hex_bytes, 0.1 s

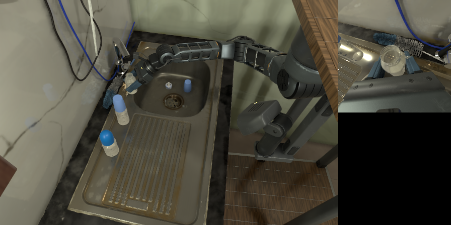R -191 812 753, -77 58 -25, -32 -1 95, 52. Camera 868, 0 81 59, 100 0 0

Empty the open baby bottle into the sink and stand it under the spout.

8008008008008008007D5
